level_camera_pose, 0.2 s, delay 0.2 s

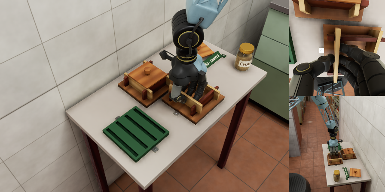R 123 706 664, 8 99 7, 71 -10 69, 3, tips 0 -15 175, 30 11 178, 0 11 178, -30 11 178. Camera 766, -2 73 69, 100 3 0
R531676416508599507571490569003t500500500i500500500m500500500r500500500

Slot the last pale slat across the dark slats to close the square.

R531679416508599507571490569000t500522489i500488495m500488495r500487495
